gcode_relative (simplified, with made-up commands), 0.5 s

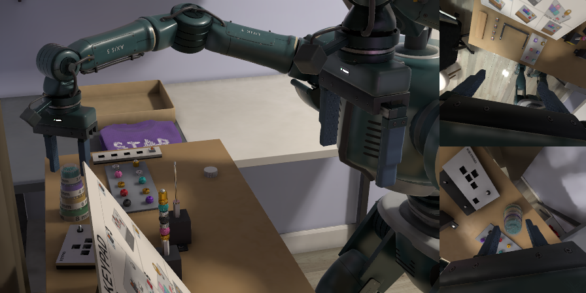R 606 -256 107, 0 0 -100, 78 -62 0, 54. L 351 301 329, 0 0 -100, 0 -100 0, 110. Base. Camera 763 872 654, -35 -84 -42, -92 39 0

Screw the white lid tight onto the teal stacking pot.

T1 G91 G1 X-79.3 Y-17.1 Z30.2 A0.2 B-0.2 C39.0 S53.5
